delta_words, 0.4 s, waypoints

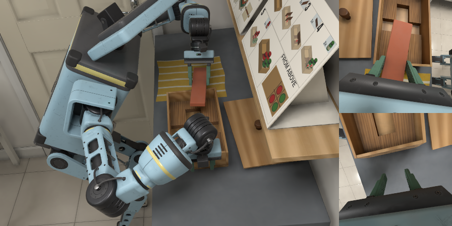R 4 941 763, -1 98 20, 100 0 5, 50. L 19 926 1165, -7 85 -53, -99 -1 11, 56. Camera 1038, -7 68 73, 99 10 0

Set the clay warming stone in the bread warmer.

R right 0 tipaway 0 L left 29 down 12 near 133 ccw 8 close 10
